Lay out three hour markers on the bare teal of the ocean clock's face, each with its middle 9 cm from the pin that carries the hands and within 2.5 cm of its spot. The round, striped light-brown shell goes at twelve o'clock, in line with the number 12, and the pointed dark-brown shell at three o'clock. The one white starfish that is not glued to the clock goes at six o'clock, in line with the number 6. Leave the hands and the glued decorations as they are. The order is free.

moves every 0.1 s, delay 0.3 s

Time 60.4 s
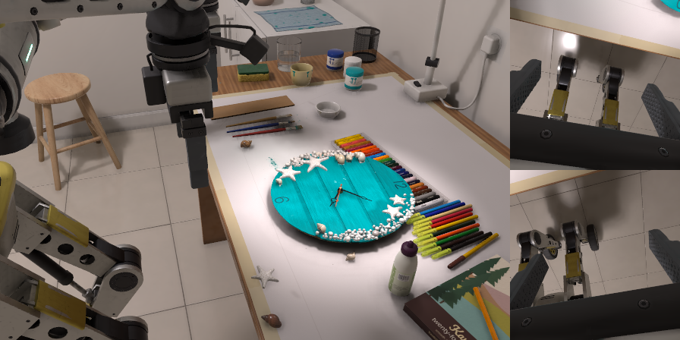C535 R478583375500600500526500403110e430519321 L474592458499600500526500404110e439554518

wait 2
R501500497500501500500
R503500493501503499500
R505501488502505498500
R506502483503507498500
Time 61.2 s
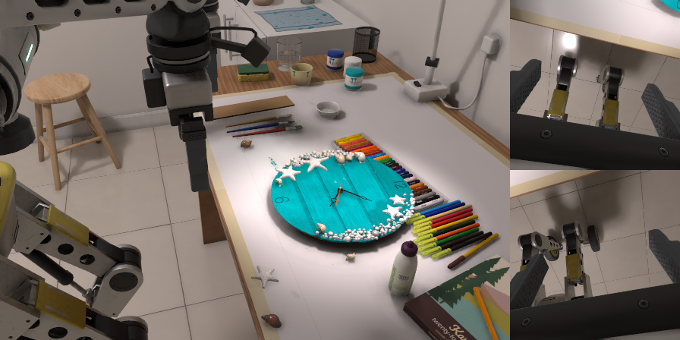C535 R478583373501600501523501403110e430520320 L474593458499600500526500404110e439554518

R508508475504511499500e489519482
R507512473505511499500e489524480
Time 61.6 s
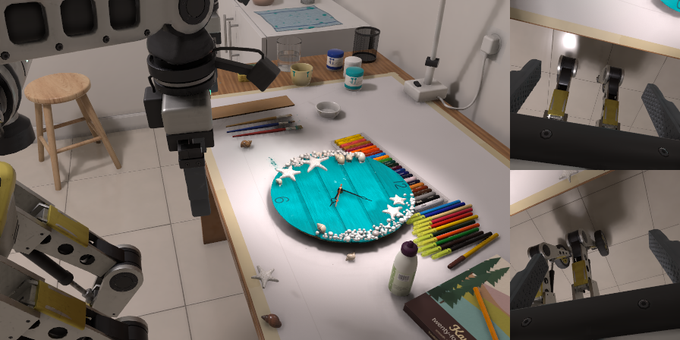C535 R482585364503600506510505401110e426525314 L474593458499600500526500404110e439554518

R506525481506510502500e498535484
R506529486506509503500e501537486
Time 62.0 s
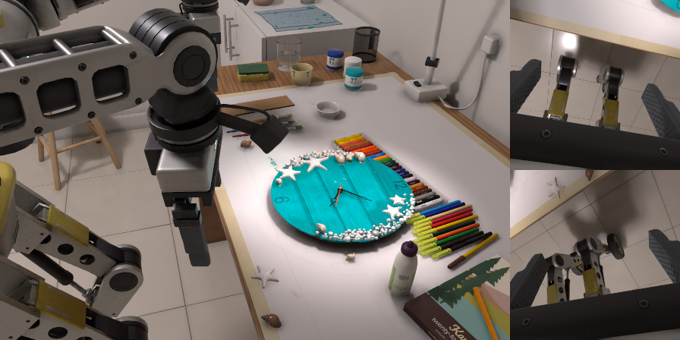C535 R484593353505599514493515401110e422538305 L474593458500600500526500404110e439554518

R506536506504503504500e514541496
R506536513503501504500e518538499
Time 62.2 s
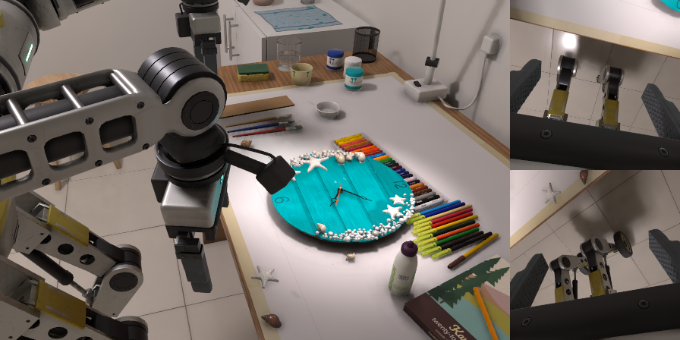C535 R485600350504598519487519403110e422546302 L474592458500600500526500404110e439554518

R507535520502499504500
R507532524500497503500
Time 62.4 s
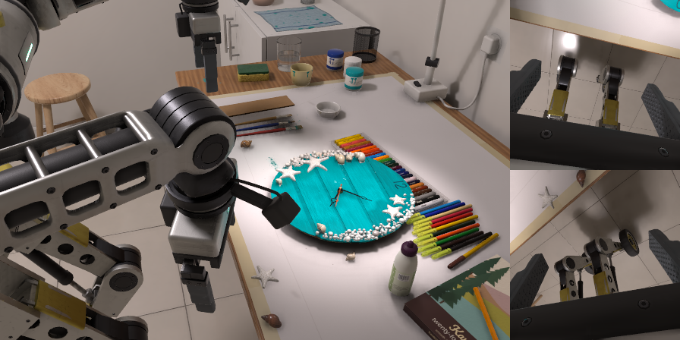C535 R487607351502597523483523404110e423554300 L474592458500600500526500404110e439554518

R507530527499495502500e528527511
R507526529497493501500e529519514
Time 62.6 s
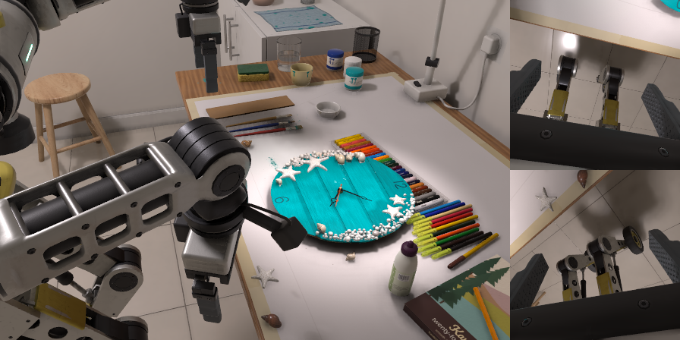C535 R488615354499597525482524405110e427563300 L474593458500600500526500404110e439554518

R508520529496493500500e529514516
R507518527494493500500e530508518
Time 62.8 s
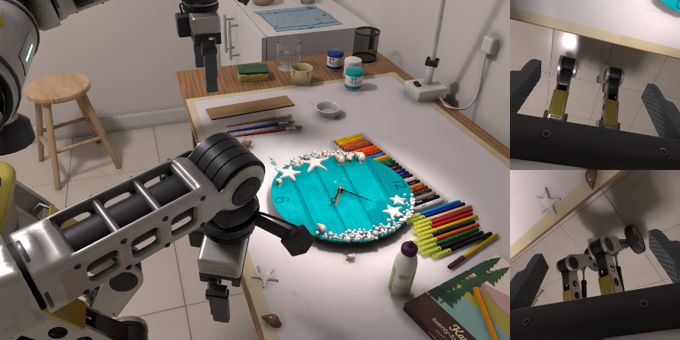C535 R490622359496597524484524404110e433570302 L474592458500600500526500404110e439554518

R507515525494492499500e528506519
R507511522493492497500e525502518
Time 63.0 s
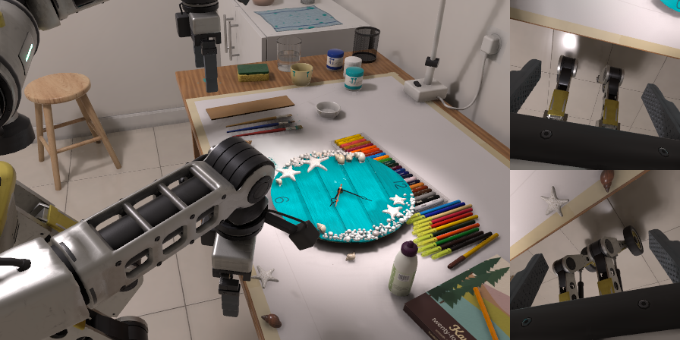C535 R491627366494597522490521403110e439575305 L474592458500600500526500404110e439554518

R506509519493493497500e522500517
R507506516493494497500e519498515
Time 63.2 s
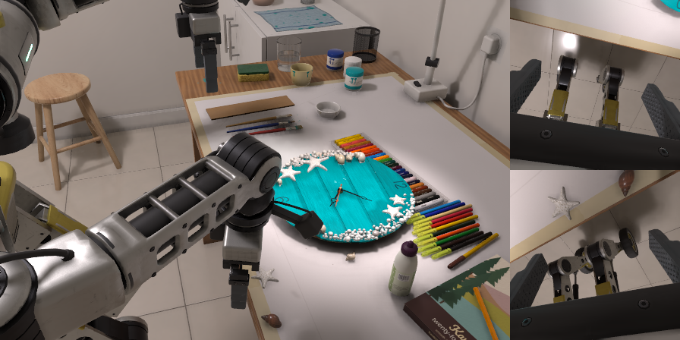C535 R493631372494598517495517402110e446577309 L474593458500600500526500404110e439554518

R506504513494495497500e517496515
R505503510495495497500e512494510
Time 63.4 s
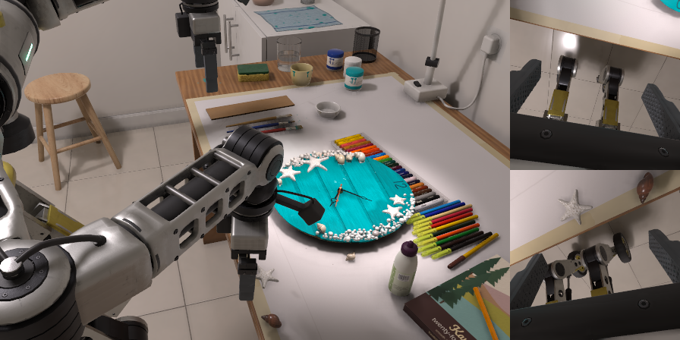C535 R495633376495599511501511401110e451577313 L474593458500600500526500404110e439554518

R504502507496496497500
R503501504497498498500
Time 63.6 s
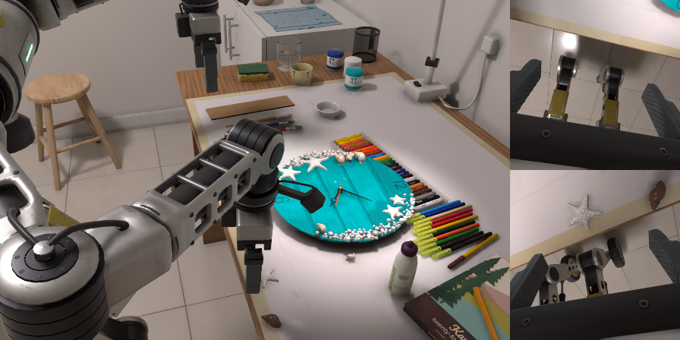C535 R496634379496600506506506400110e456577317 L474593458500600500526500404110e439554518

R502500502498499499500
R501500501
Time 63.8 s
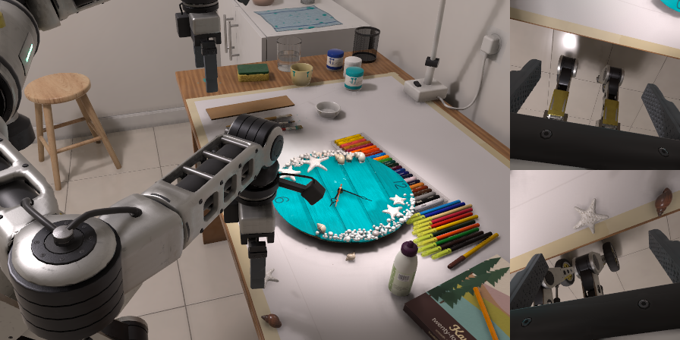C535 R497635381499600502509503400110e459576319 L474593458500600500526500404110e439554518

hold
hold
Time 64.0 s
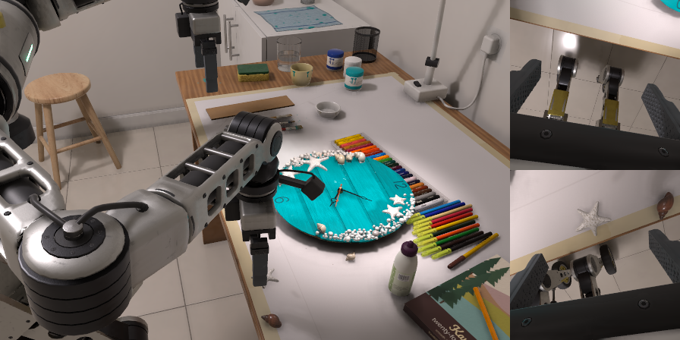C535 R498635382500600500510500401110e460576321 L474592458500600500526500404110e439554518

R498511500500500500460
R496522499500500500460
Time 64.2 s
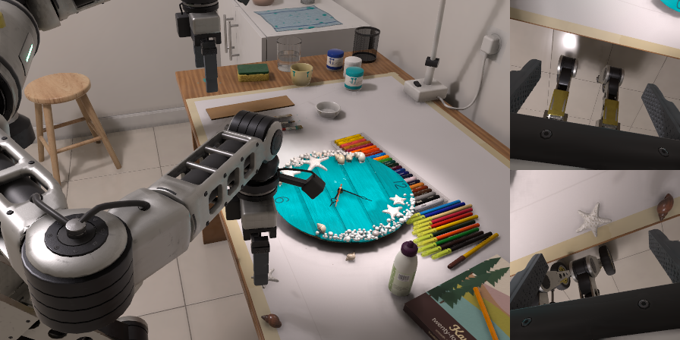C535 R498635382500600500511500401110e461576321 L474592458500600500526500404110e439554518

R495529499500500500460
R496529500501500500460
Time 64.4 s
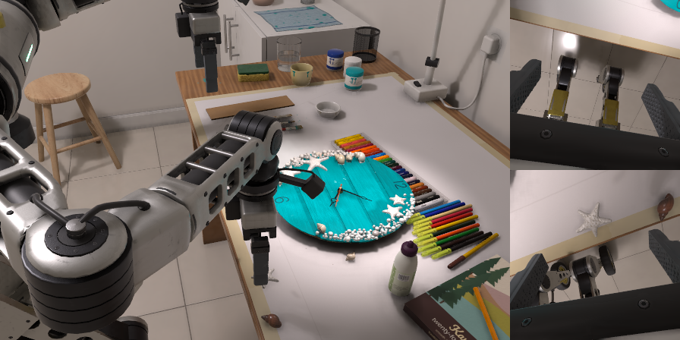C535 R498635382500600500511500401110e461576321 L474592458500600500526500404110e439554518

R498523500501500500467
R499515500
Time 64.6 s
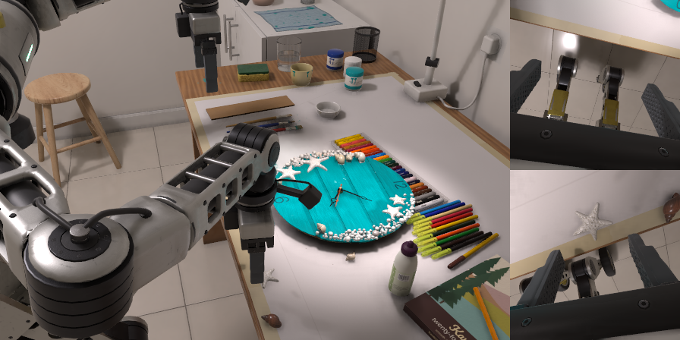C535 R497641382500600500511500401068e460577321 L474592458500600500526500404110e439554518

R500507500
hold
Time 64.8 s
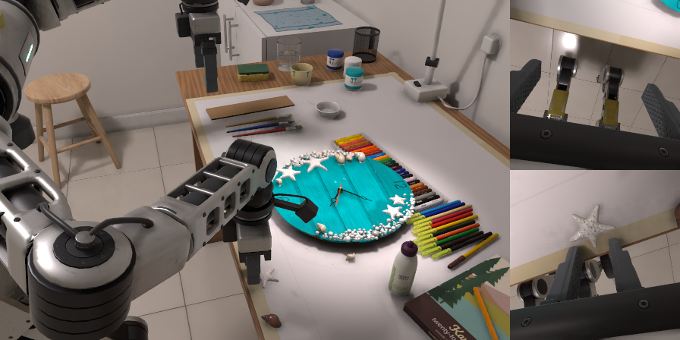C535 R496647382500600500511500401026e460579321 L474592458500600500526500404110e439554518

hold
R500504500500500500481
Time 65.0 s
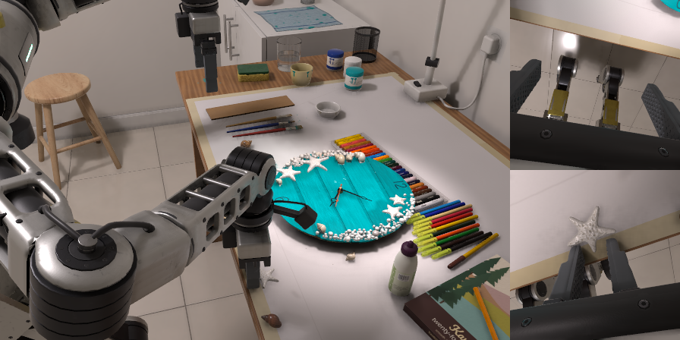C535 R496649382500600500511500401026e460580321 L474592458500600500526500404110e439554518

hold
hold
hold
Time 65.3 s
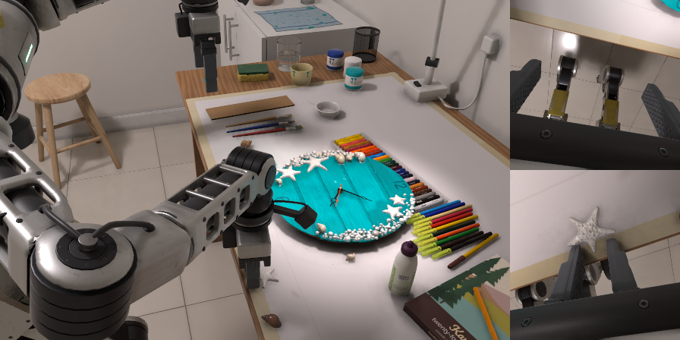C535 R496649382500600500511500401026e460580321 L474592458500600500526500404110e439554518

R500499500
R500491500
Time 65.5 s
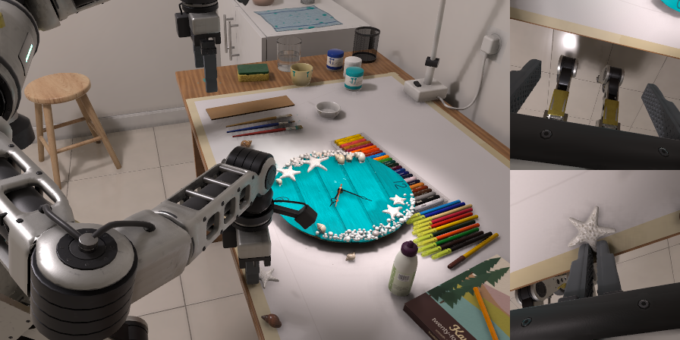C535 R496649382500600500511500401007e460580321 L474593458500600500526500404110e439554518

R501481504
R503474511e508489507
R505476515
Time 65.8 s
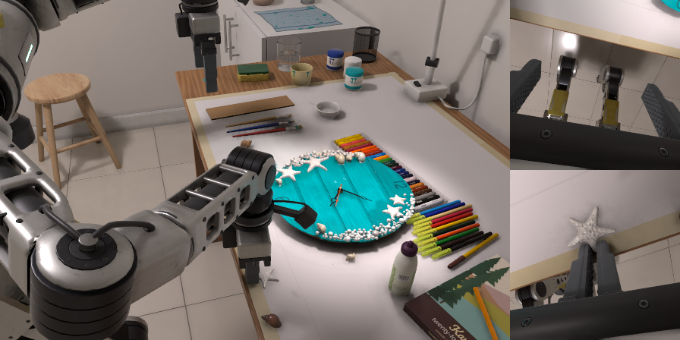C535 R496649382500600500511500401007e460580321 L474593458500600500526500404110e439554518

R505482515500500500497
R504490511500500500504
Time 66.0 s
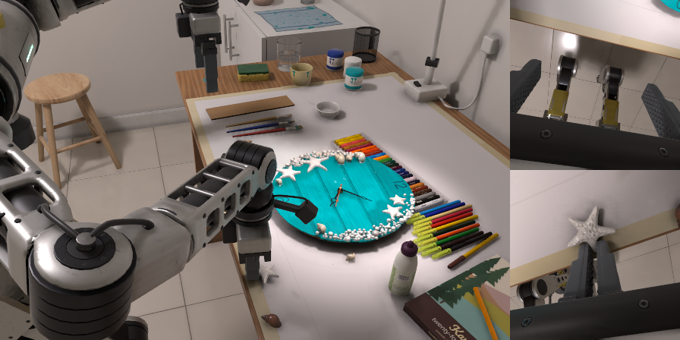C535 R496645382500600500511500401007e460579321 L474592458500600500526500404110e439554518

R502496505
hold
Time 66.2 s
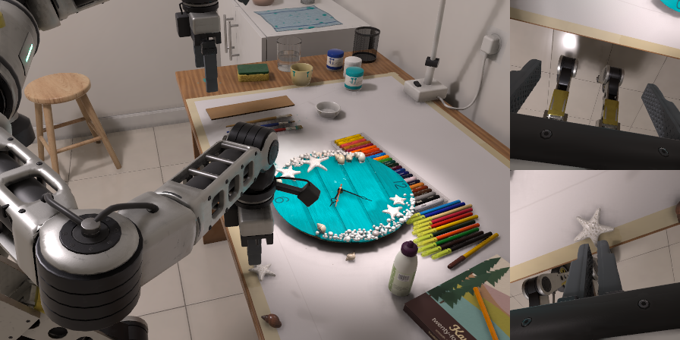C535 R497640386500600500511500401003e462577323 L474592458500600500526500404110e439554518

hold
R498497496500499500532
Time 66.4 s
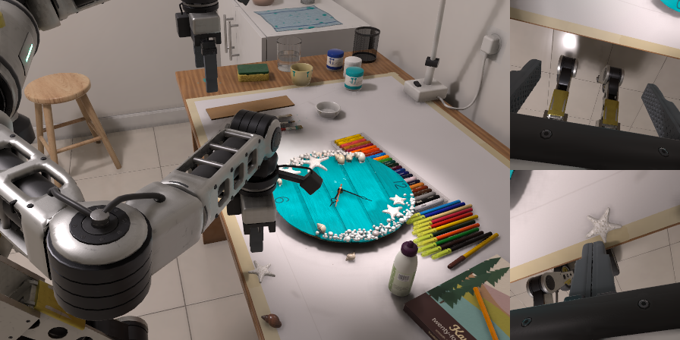C535 R498637388500600500511500401004e464577325 L474592458500600500526500404110e439554518

R496495493500498500540
R496494492500498500530
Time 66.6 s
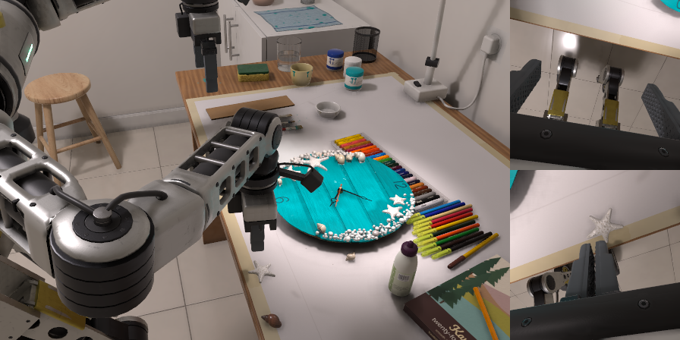C535 R498637389500600500511500401004e464576325 L474592458500600500526500404110e439554518

R497495492
R498497495
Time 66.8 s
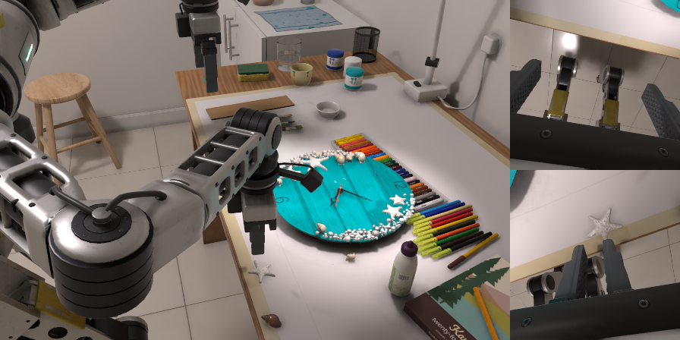C535 R498637388500600500511500401034e464576325 L474593458499600500526500404110e439554518

hold
hold
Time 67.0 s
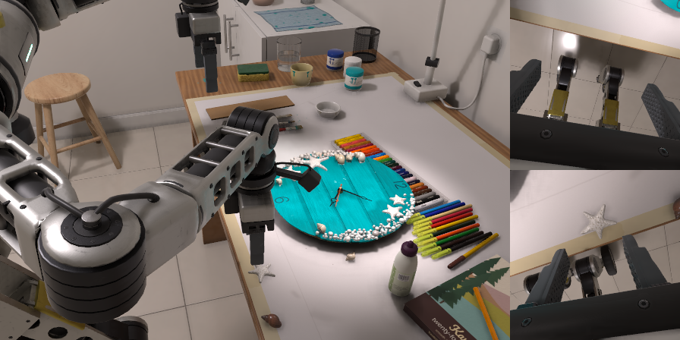C535 R497635386500600500513500401064e463576323 L474592458500600500526500404110e439554518

hold
R498510500500500500461
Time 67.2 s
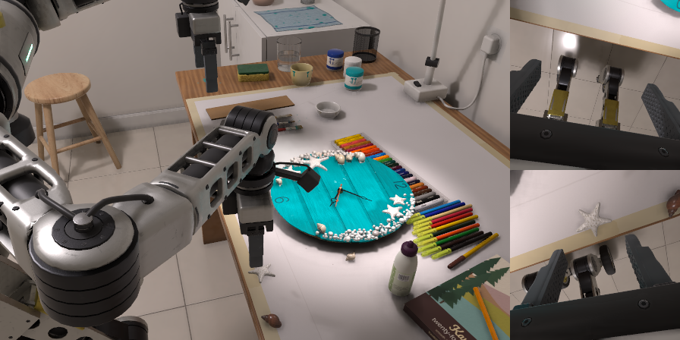C535 R497635385500600500513500401064e462575322 L474592458500600500526500404110e439554518

R496522500500501500500
R495529500500502500500
R496530500
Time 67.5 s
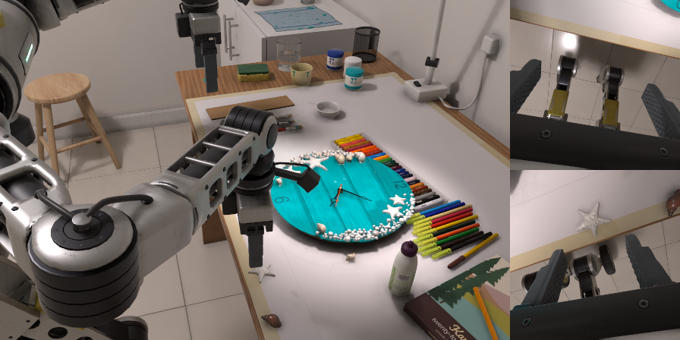C535 R497634385500600500513500401064e462575322 L474592458500600500526500404110e439554518

R497523500
R499514500
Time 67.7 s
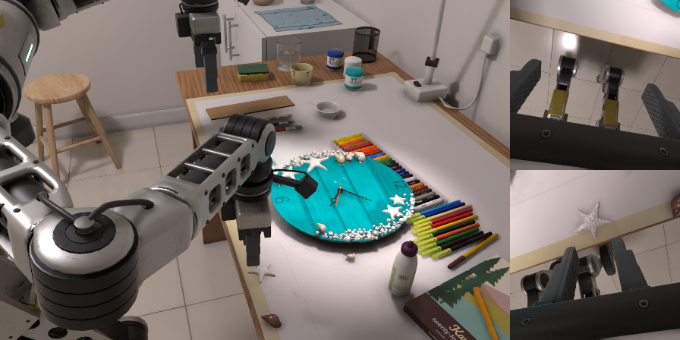C535 R496639385500600500512500401025e461577322 L474592458500600500526500404110e439554518

R500507500
hold
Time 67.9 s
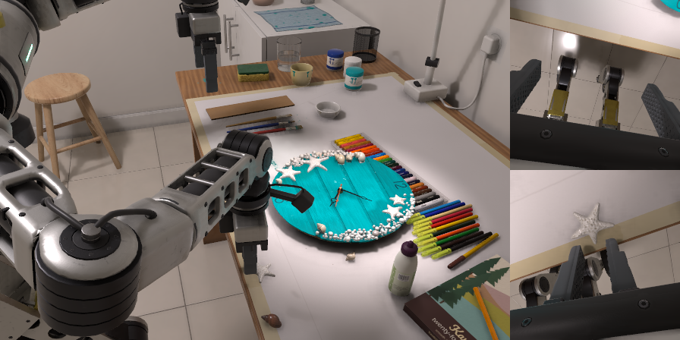C535 R495645385500600500511500401025e461579322 L474592458500600500526500404110e439554518

hold
R500502500500500500482
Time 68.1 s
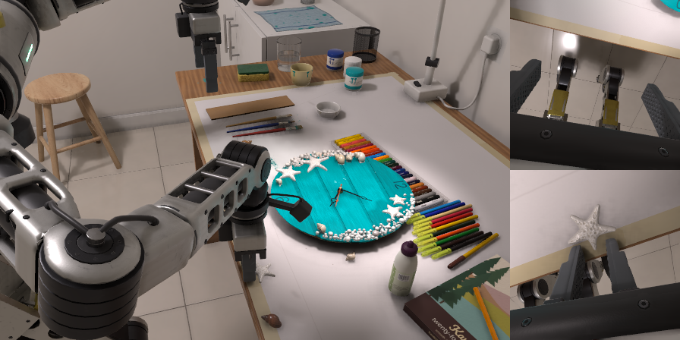C535 R495649385500600500511500401025e461580323 L474592458500600500526500404110e439554518

hold
hold
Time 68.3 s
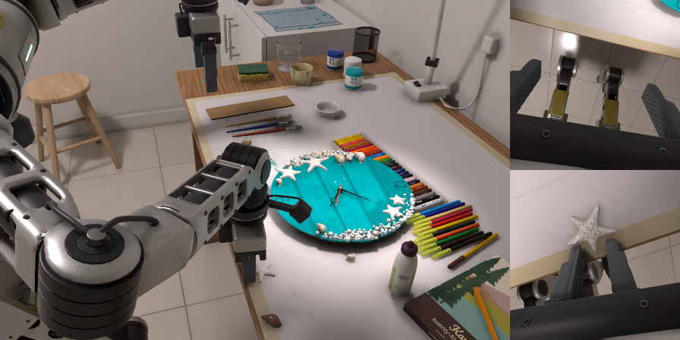C535 R495649385500600500511500401025e461580323 L474592458500600500526500404110e439554518

hold
R500500500
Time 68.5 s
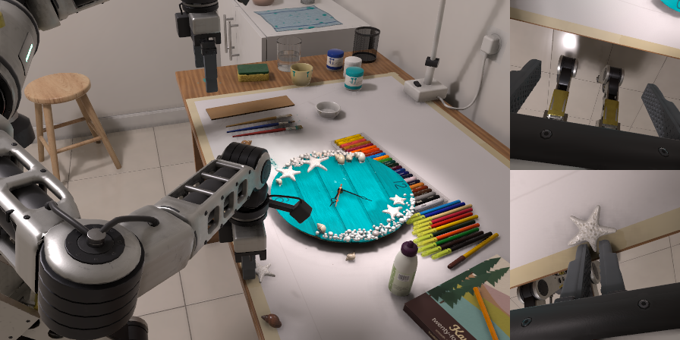C535 R495649385500600500511500401007e461580323 L474592458500600500526500404110e439554518

R500493500500500500497
R500484501
R503477507
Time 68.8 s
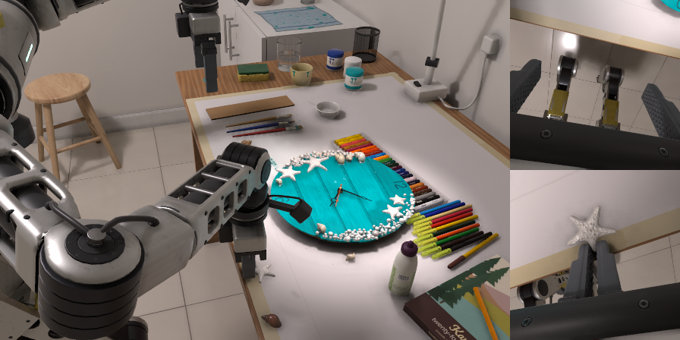C535 R495649385500600500511500401007e461580323 L474593458500600500526500404110e439554518

R505476513
R506480515
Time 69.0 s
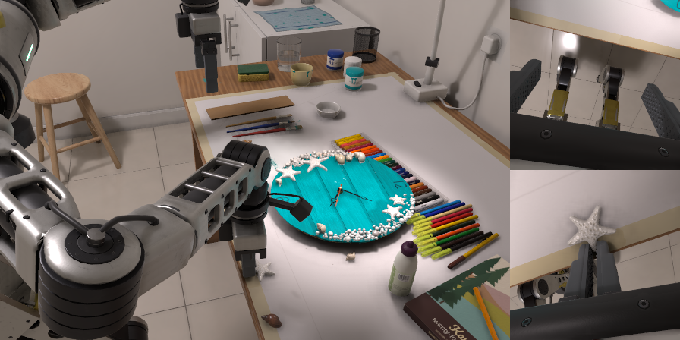C535 R495647385500600500511500401006e461580323 L474593458499600500526500404110e439554518

R505486513
R503493508
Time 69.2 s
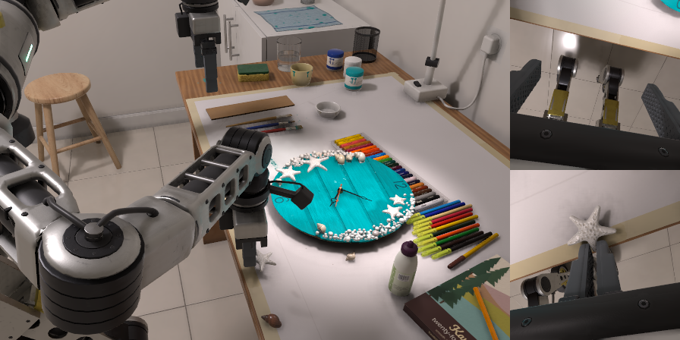C535 R495642387500600500511500401006e462579323 L474592458500600500526500404110e439554518

hold
hold
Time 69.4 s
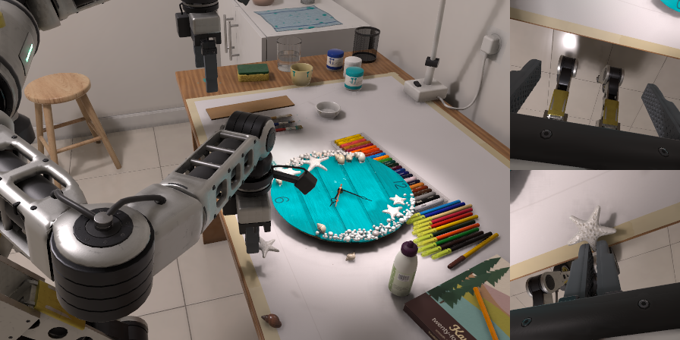C535 R497638390500600500511500401006e464578325 L474592458500600500526500404110e439554518

hold
R504496511
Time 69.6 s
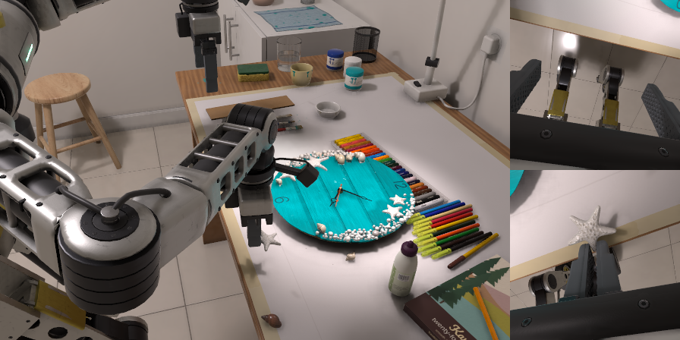C535 R497637391500600500511500401006e465577327 L474592458500600500526500404110e439554518

R509491523
R514489536
R518490543
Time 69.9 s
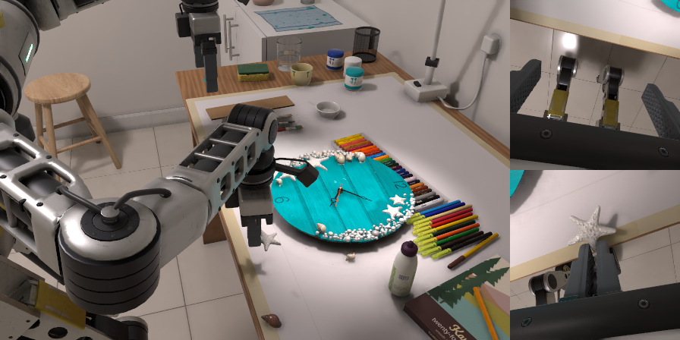C535 R497637392500600500511500401006e465577327 L474592458500600500526500404110e439554518

R519494548500499500500e522496547
R519499549
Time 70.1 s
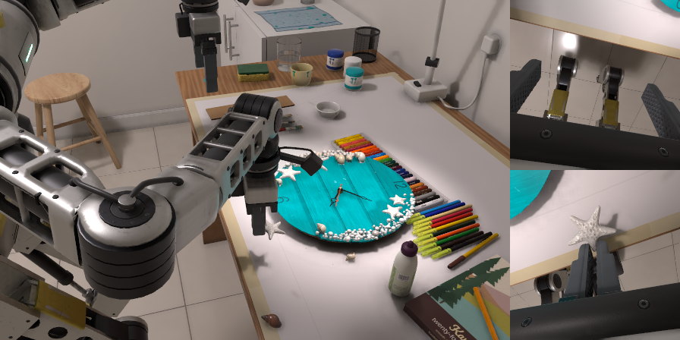C535 R500635398500600500511500401006e468577331 L474592458500600500526500404110e439554518

R519505548
R517510543
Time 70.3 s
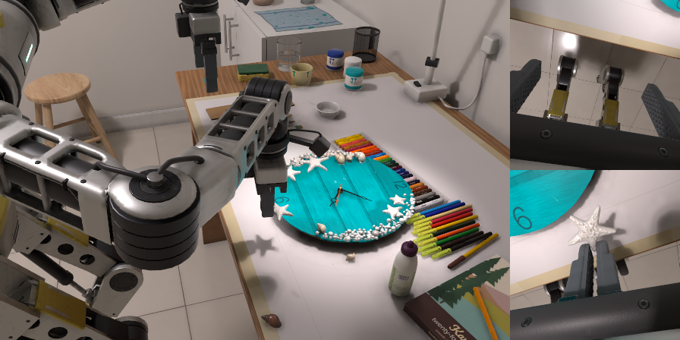C535 R504633408500600500511500401006e473577340 L474592458500600500526500404110e439554518

R511518527
R505523511
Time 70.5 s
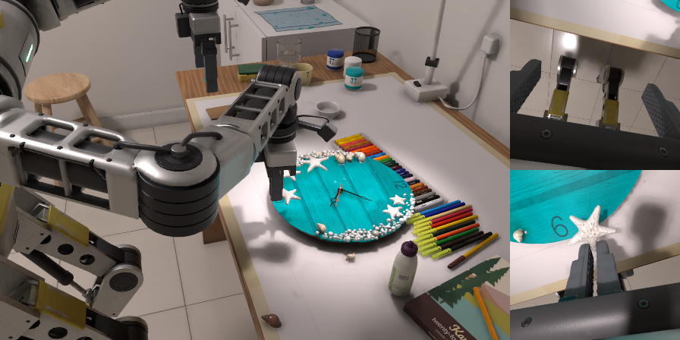C535 R508633418500600500512500401006e478576350 L474593458500600500526500404110e439554518

R501521502
R500514500501499500511
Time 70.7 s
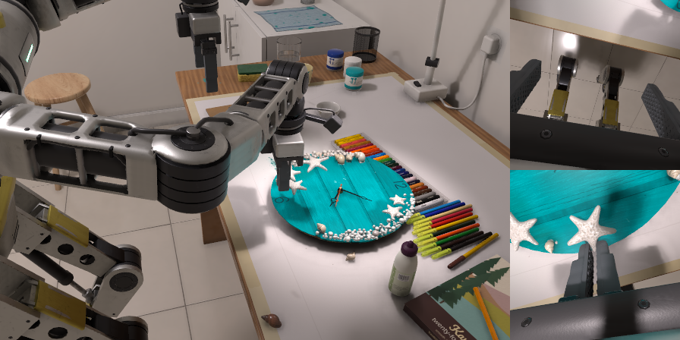C535 R512635427500600500512500401006e480577361 L474592458500600500526500404110e439554518

R500507499
R500502499500500500500
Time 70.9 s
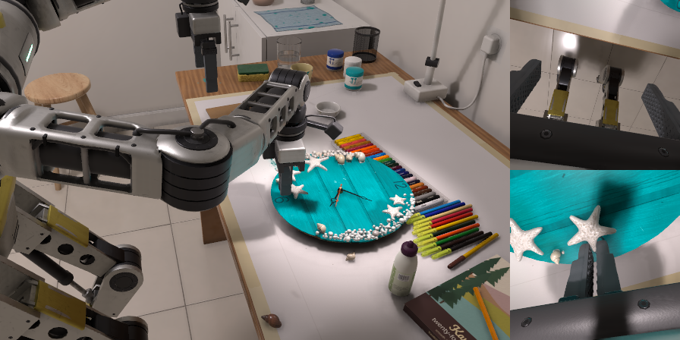C535 R512641428500600500512500401006e480580364 L474592458500600500526500404110e439554518

R500500500
hold
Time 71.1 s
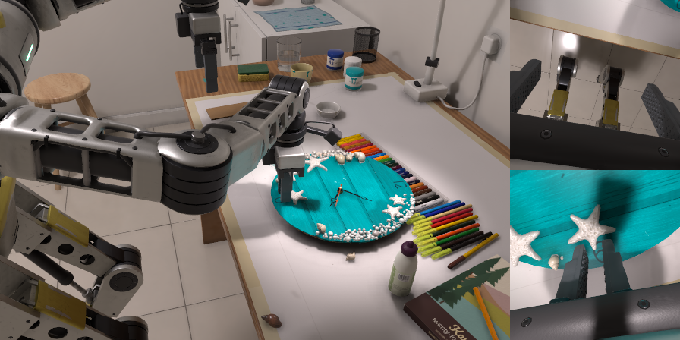C535 R512643428500600500513500401017e480581365 L474592458500600500526500404110e439554518

hold
R500488500
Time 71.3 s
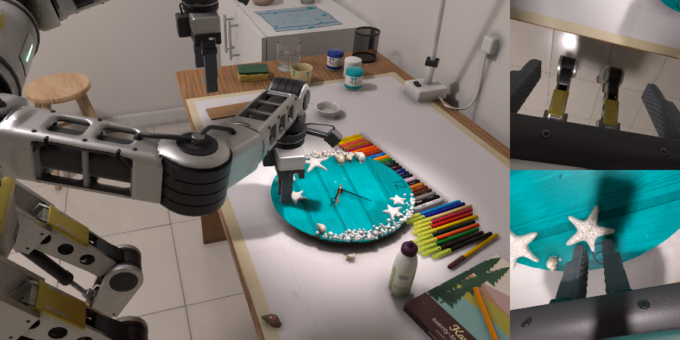C535 R512643428500600500512500401017e480581364 L474592458500600500526500404110e439554518

R500477498500501500503
R499473486500503500500
R497477473500506500506
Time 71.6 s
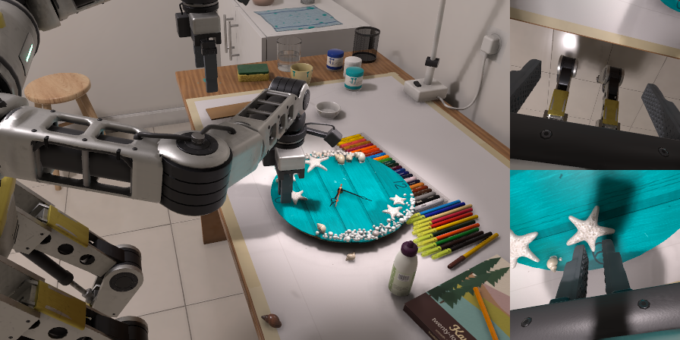C535 R512643428500600500513500401017e480581364 L474593458500600500526500404110e439554518

R495486459500509500500
R494494452500511500505
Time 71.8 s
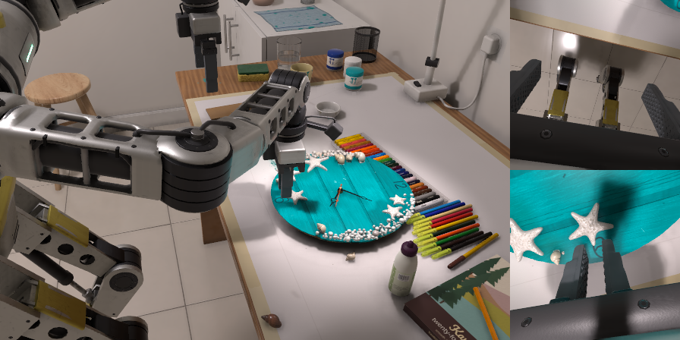C535 R512638428500600500512500401020e480579364 L474593458500600500526500404110e439554518

R494499448500512500500
R495500448500512500505
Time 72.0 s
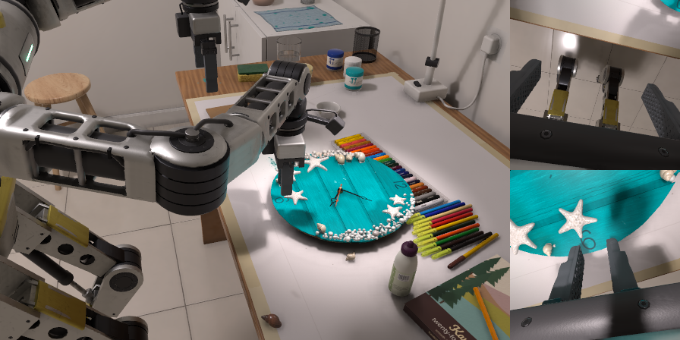C535 R512633422500600500508500400026e479577358 L474593458499600500526500404110e439554518

R495501448500512501500
R494501448499512501500
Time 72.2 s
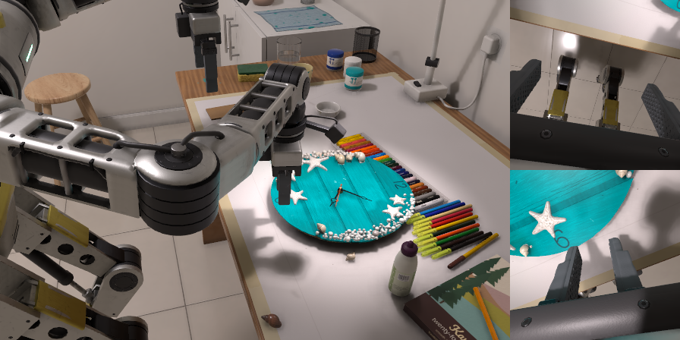C535 R510632412500600500500500400031e477576348 L474593458500600500526500404110e439554518

R494502448499512500500
R494503449500511500504
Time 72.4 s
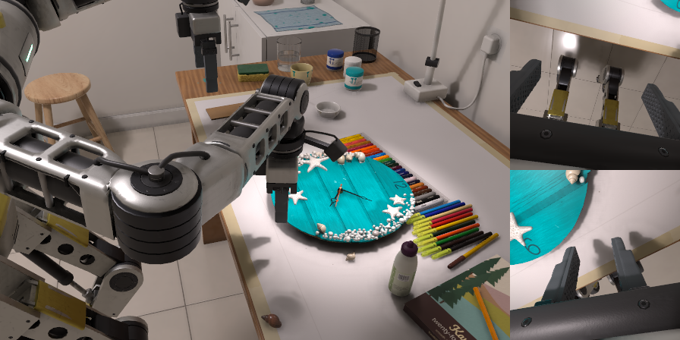C535 R509631401501600501491501400036e473576338 L474593458499600500526500404110e439554518

R494504449500511500500
R495505450500511501500
